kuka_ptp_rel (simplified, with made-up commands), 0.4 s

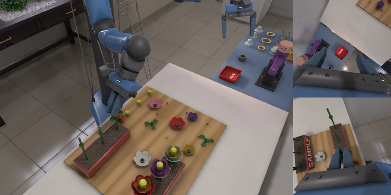R joints 25 10 103 -33 -99 -117, 431 -513 159, -7 -57 -82, -99 13 0, 13. L joints -17 33 91 0 -106 131, 632 43 253, 29 -10 -95, -89 -40 -23, 94. Torso joints 742. Base. Camera 806 -846 711, -41 58 -71, 81 58 0

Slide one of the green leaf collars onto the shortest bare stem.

R: PTP_REL {A1 -0.53, A2 0.65, A3 -1.88, A4 -0.18, A5 0.46, A6 1.49}
R: GRIP(10.0)
L: PTP_REL {A1 0.03, A2 0.03, A3 -0.09, A4 0.02, A5 0.05, A6 -0.02}
